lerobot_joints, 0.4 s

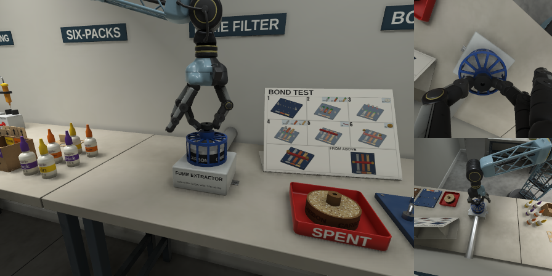R joints -23 75 -60 56 59 75 163, 949 -1 184, 0 0 -100, -99 14 0, 31, tips 0 -29 176, 30 108 170, 0 25 178, -30 94 176. Torso joints 589. Camera 720 -564 334, 36 88 -31, 93 -38 0
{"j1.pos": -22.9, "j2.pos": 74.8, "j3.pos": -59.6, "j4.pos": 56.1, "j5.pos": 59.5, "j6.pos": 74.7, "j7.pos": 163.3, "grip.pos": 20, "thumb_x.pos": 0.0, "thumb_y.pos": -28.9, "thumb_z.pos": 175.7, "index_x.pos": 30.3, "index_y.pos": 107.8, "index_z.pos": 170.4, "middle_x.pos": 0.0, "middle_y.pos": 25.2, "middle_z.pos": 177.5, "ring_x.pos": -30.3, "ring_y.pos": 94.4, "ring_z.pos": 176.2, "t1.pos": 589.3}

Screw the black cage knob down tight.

{"j1.pos": -19.3, "j2.pos": 70.0, "j3.pos": -46.8, "j4.pos": 56.3, "j5.pos": 46.9, "j6.pos": 69.5, "j7.pos": 142.4, "grip.pos": 22, "thumb_x.pos": 0.0, "thumb_y.pos": -31.5, "thumb_z.pos": 175.8, "index_x.pos": 30.3, "index_y.pos": 108.0, "index_z.pos": 170.4, "middle_x.pos": 0.0, "middle_y.pos": 27.4, "middle_z.pos": 177.6, "ring_x.pos": -30.3, "ring_y.pos": 95.2, "ring_z.pos": 176.1, "t1.pos": 589.1}
